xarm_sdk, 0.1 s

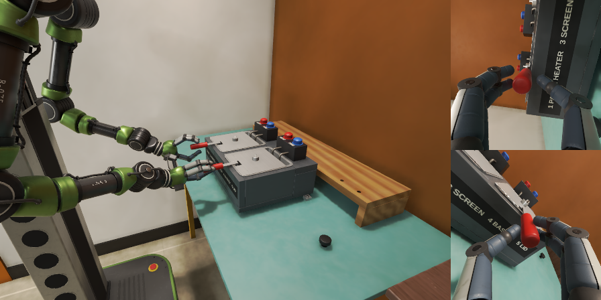R 421 -100 906, 100 -2 6, -6 -59 81, 17, tips 0 -16 144, 12 19 146, -12 18 147. L 426 103 906, 96 -27 10, 10 -1 -99, 34, tips 0 25 145, 12 -26 146, -12 -25 146. Base. Camera 230 -802 1321, 30 85 -43, 94 -35 -3
right.set_servo_cartesian([421.2, -99.9, 905.8, 85.8, -36.1, 91.3])
right.set_gripper_position(117)
right.move_thumb(0.0, -15.8, 143.8)
right.move_index(11.5, 19.1, 145.8)
right.move_middle(-11.5, 18.3, 146.5)
left.set_servo_cartesian([426.2, 102.5, 906.2, -84.3, 0.8, -105.8])
left.set_gripper_position(226)
left.move_thumb(0.0, 25.4, 144.7)
left.move_index(11.5, -25.6, 146.3)
left.move_middle(-11.5, -24.9, 146.3)
base.move(0.0, 0.0, 0.0)

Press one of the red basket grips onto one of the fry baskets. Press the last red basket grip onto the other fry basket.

right.set_servo_cartesian([421.1, -99.8, 905.9, 85.9, -36.2, 91.3])
right.set_gripper_position(234)
right.move_thumb(0.0, -26.4, 144.8)
right.move_index(11.5, 27.1, 146.3)
right.move_middle(-11.5, 26.8, 146.0)
left.set_servo_cartesian([425.3, 102.6, 906.0, -84.4, 0.8, -105.8])
left.set_gripper_position(250)
left.move_thumb(0.0, 28.2, 145.2)
left.move_index(11.5, -26.1, 146.2)
left.move_middle(-11.5, -26.4, 146.2)
base.move(-0.1, 0.0, 0.0)
